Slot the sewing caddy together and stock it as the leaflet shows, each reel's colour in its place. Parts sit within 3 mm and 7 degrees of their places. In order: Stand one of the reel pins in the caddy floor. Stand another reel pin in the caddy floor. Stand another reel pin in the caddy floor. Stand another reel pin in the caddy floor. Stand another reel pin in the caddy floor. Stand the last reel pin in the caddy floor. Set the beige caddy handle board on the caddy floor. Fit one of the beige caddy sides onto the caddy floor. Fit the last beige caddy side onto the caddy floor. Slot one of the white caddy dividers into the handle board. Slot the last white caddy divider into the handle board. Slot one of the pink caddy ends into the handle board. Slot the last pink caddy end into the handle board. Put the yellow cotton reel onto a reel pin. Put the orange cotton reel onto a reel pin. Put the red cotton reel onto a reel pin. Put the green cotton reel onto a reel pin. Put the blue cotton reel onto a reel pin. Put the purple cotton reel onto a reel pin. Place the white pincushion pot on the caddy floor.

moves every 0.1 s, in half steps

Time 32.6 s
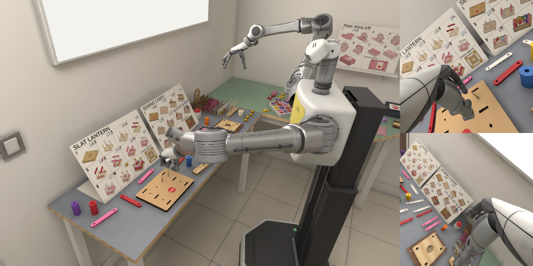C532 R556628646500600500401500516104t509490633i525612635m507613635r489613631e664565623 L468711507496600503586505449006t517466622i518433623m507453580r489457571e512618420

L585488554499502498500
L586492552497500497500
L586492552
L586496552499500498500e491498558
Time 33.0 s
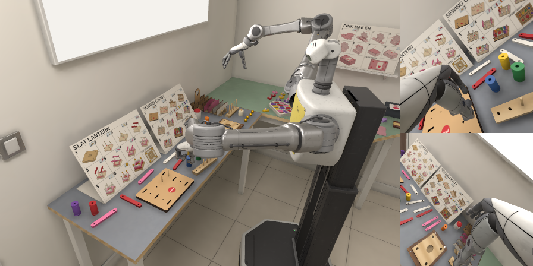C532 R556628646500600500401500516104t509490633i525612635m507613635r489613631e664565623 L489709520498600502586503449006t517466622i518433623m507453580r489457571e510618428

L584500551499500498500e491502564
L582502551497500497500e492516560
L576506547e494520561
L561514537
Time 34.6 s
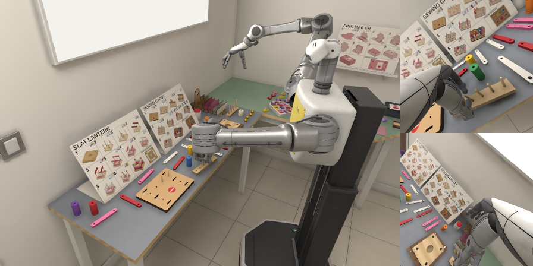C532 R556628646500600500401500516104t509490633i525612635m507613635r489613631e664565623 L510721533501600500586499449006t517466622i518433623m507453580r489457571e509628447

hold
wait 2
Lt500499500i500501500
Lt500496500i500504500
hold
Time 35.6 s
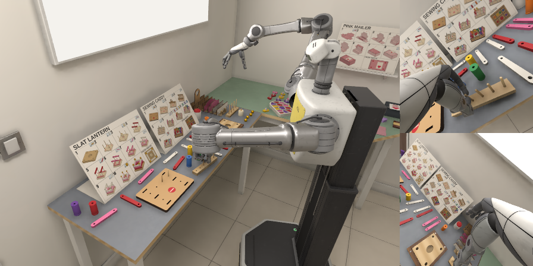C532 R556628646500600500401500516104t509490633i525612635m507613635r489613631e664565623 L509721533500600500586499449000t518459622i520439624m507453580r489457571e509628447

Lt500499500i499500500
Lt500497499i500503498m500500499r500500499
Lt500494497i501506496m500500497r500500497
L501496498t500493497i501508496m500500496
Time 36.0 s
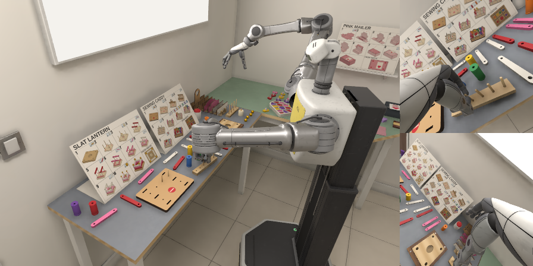C532 R556628646500600500401500516104t509490633i525612635m507613635r489613631e664565623 L509721533500600500586499449000t518458622i519440623m507453579r489457570e509628447

L502482499t500494497i501506497r500500497
L502464499t500493498i501506498m500500497r500500497
L501446498t500493498m500500497r500500497
L502434499t500494498i501506497m500500497r500500497
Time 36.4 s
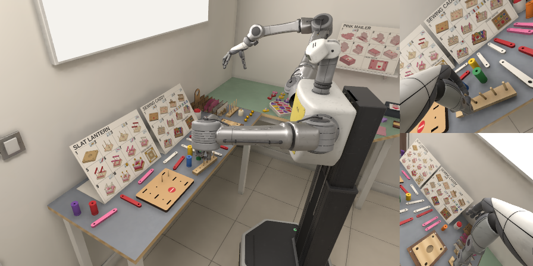C532 R556628646500600500401500516104t509490633i525612635m507613635r489613631e664565623 L509714534500600500586500449000t518458622i519440623m507453574r489457566e509623446

L503438497t500494498m500500497r500499497
L501452498
L501474498t500494498m500500497r500499497
Lt500494498m500500497r500499498
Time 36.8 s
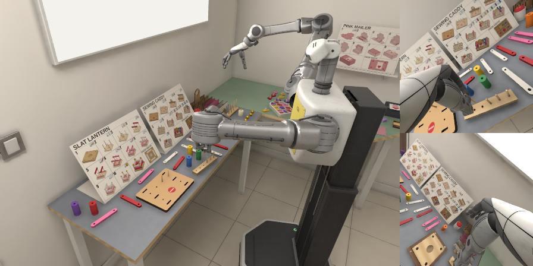C532 R556628646500600500401500516104t509490633i525612635m507613635r489613631e664565623 L509704533500600500586500449000t518458622i519441623m507453571r489456562e509616444

L502498499t500494498m500499497r500499498
L502498499t500494498r500498499
Lt500494498m500499499
Lt500494498
Lr499501502
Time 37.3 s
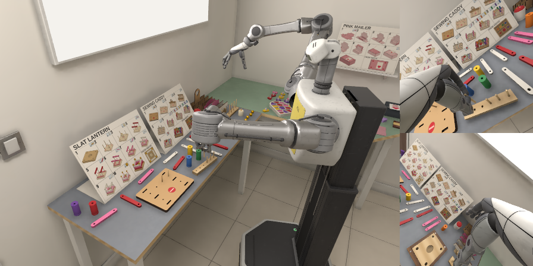C532 R556628646500600500401500516104t509490633i525612635m507613635r489613631e664565623 L510704534500600500586499449000t518458622i519441623m507452568r489453560e509616444

hold
Lr499501502
Lr500501502
hold
Lr500501501
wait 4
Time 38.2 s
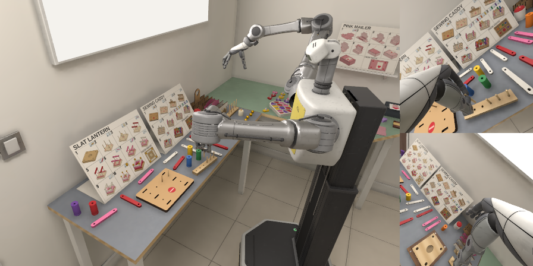C532 R556628646500600500401500516104t509490633i525612635m507613635r489613631e664565623 L510704534500600500586499449000t518458622i519441623m507452568r488456564e509616444

L482494483
L459490466501500502500
L441486451
L429486442501500502500
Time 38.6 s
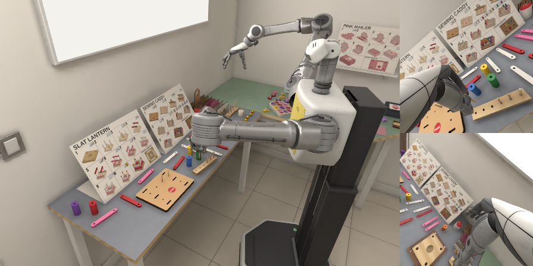C532 R556628646500600500401500516104t509490633i525612635m507613635r489613631e664565623 L501702528499600500586500449000t518458622i519441623m507452568r488456564e510614436

L423486438503500503500
L423488438
L420490435501500502500
L420494435501500502500
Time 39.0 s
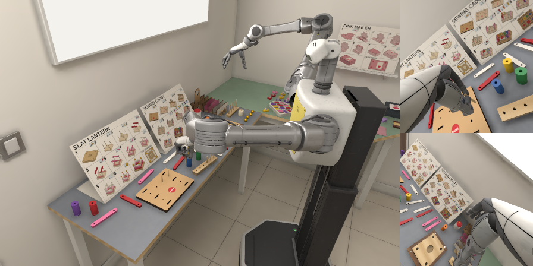C532 R556628646500600500401500516104t509490633i525612635m507613635r489613631e664565623 L484700515498600501586503449000t518458622i519441623m507452568r488456564e512611422

L422498436501500502500
L421502438503500503500
L421510438
L423518438501500504500
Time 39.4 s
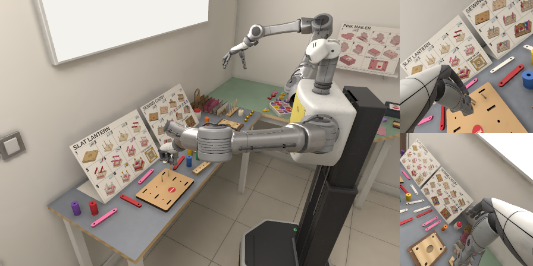C532 R556628646500600500401500516104t509490633i525612635m507613635r489613631e664565623 L466701502497600503586504449000t518458622i519441623m507452568r488456564e515612413

L430534442501500504500
L441546451503500503500
L463548469
L484544483
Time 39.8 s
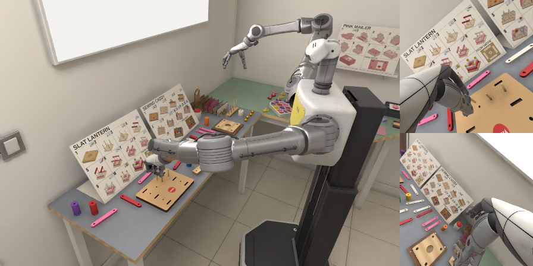C532 R556628646500600500401500516104t509490633i525612635m507613635r489613631e664565623 L453709492495600504586506449000t518458622i519441623m507452568r488456564e515619411

L498526493
L501508498
hold
hold
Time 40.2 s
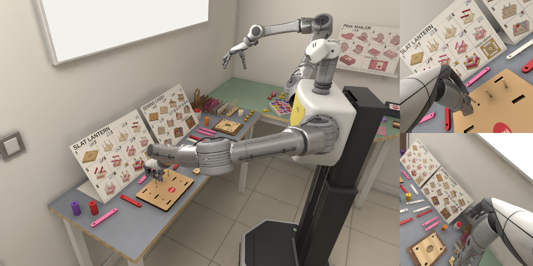C532 R556628646500600500401500516104t509490633i525612635m507613635r489613631e664565623 L452714491495600504586506449000t518458622i519441623m507452568r488456564e515621411

L502512499
L502524499
L502524499e493512511
L502516499
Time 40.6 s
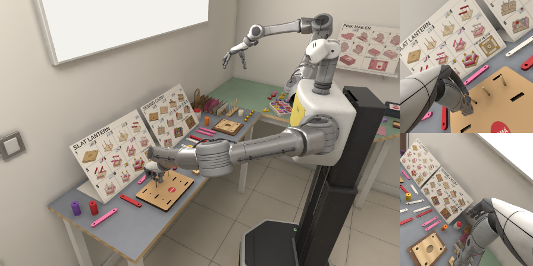C532 R556628646500600500401500516104t509490633i525612635m507613635r489613631e664565623 L452717491495600504586506449000t518458622i519441623m507452568r488456564e514623412

hold
L502500499
hold
hold
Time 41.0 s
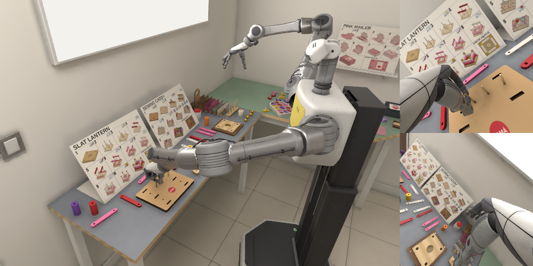C532 R556628646500600500401500516104t509490633i525612635m507613635r489613631e664565623 L452719491495600504586507449000t518458622i519441623m507452568r488456564e514624413

hold
hold
L504498499
hold
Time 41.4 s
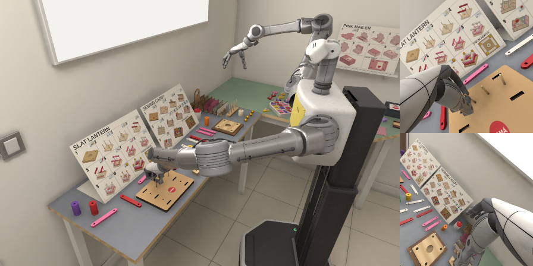C532 R556628646500600500401500516104t509490633i525612635m507613635r489613631e664565623 L452719491495600504586507449000t518458622i519441623m507452568r488456564e514624413

hold
hold
hold
hold
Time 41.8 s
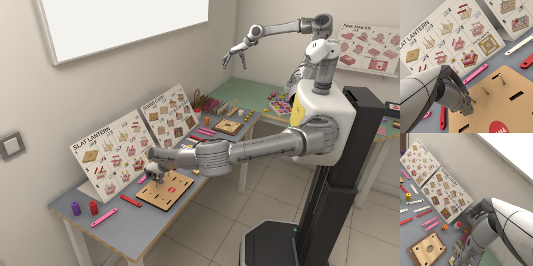C532 R556628646500600500401500516104t509490633i525612635m507613635r489613631e664565623 L452719491495600504586507449000t518458622i519441623m507452568r488456564e514624413

hold
hold
hold
hold
L502508499
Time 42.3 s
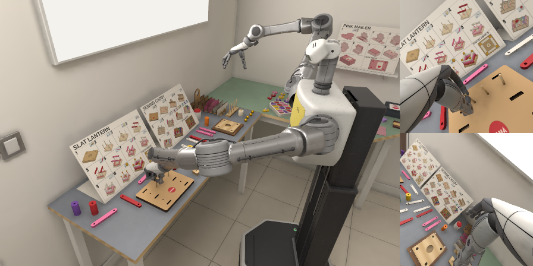C532 R556628646500600500401500516104t509490633i525612635m507613635r489613631e664565623 L452719491495600504586507449000t518458622i519441623m507452568r488456564e514624413

L502516499
hold
hold
hold
